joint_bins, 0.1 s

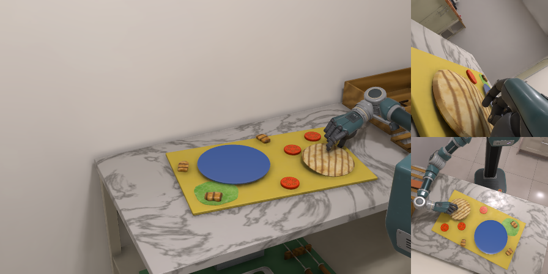R joints 28 53 -9 67 119 -96 -104, 512 -342 31, 28 48 -83, -10 87 47, 37, tips 15 11 112, 15 81 113, 6 43 74, -10 40 66, -22 39 60. Torso joints 657. Base. Camera -252 973 920, 62 -61 -49, -71 -70 -1

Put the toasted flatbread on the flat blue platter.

128 128 129 127 130 127 127 84 128 129 127 128 127 127 128 128 128 128 128 128 129 128 127 128 128 128 128
